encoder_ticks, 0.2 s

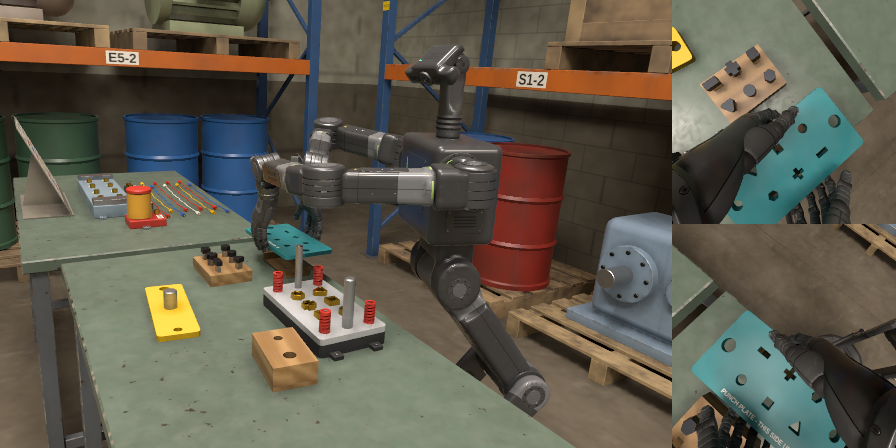R joints 100 53 -107 132 -101 93 53, 368 -246 118, 62 5 -78, -66 -51 -56, 24, tips 69 88 87, 31 123 114, 5 130 121, -20 123 115, -45 104 100. L joints 88 -9 -92 64 -81 70 -91, 405 -231 131, -62 -44 -64, -71 -2 70, 24, tips 69 -88 86, 31 -125 113, 6 -131 121, -20 -123 115, -45 -105 99. Torso joints 334. Base. Camera 531 1344 589, -18 -95 -27, -98 17 5
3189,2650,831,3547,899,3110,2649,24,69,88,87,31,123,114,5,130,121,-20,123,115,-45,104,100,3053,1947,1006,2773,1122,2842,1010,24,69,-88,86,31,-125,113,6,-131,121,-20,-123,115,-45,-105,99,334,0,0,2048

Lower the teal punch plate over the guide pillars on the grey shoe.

3264,2638,855,3548,953,3118,2601,8,69,88,87,31,99,123,5,130,121,-20,124,115,-41,83,107,3092,1983,1034,2856,1151,2855,1118,10,69,-88,87,30,-100,123,6,-130,121,-20,-123,115,-40,-84,107,332,0,0,2048
